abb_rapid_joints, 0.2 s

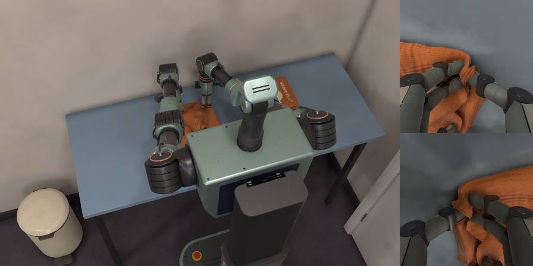R joints 55 -15 23 -3 -84 -158, 613 -63 17, -11 7 -99, -98 16 12, 0, tips 0 -7 141, 12 9 144, -12 9 144. L joints 53 -15 27 -4 -86 -159, 610 66 18, -11 -7 -99, 98 13 -12, 0, tips 0 7 141, 12 -10 144, -12 -9 144. Torso joints 746. Base. Camera -528 336 1616, 52 -17 -84, -31 -95 1
T_ROB_R: MoveAbsJ [55.1,-14.7,22.7,-3.1,-83.8,-157.6], vmax, fine, tool0;
T_ROB_R: g_MoveTo 0.0;
T_ROB_R: Set_thumb [0.0,-7.0,140.9];
T_ROB_R: Set_index [11.5,9.0,143.7];
T_ROB_R: Set_middle [-11.5,8.6,144.1];
T_ROB_L: MoveAbsJ [52.9,-14.7,27.0,-3.8,-86.3,-159.4], vmax, fine, tool0;
T_ROB_L: g_MoveTo 0.0;
T_ROB_L: Set_thumb [0.0,6.9,141.1];
T_ROB_L: Set_index [11.5,-10.1,144.4];
T_ROB_L: Set_middle [-11.5,-8.9,143.9];
Set_torso [746.0];
Set_base [0.0,0.0,0.0];

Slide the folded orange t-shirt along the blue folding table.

T_ROB_R: MoveAbsJ [55.2,-14.6,22.4,-2.8,-84.0,-157.6], vmax, fine, tool0;
T_ROB_R: Set_thumb [0.0,7.0,133.9];
T_ROB_R: Set_index [11.5,-2.7,138.5];
T_ROB_R: Set_middle [-11.5,-4.0,138.9];
T_ROB_L: MoveAbsJ [52.4,-14.7,27.7,-3.8,-86.7,-159.3], vmax, fine, tool0;
T_ROB_L: Set_thumb [0.0,-7.1,134.0];
T_ROB_L: Set_index [11.5,3.9,138.3];
T_ROB_L: Set_middle [-11.5,3.0,138.7];
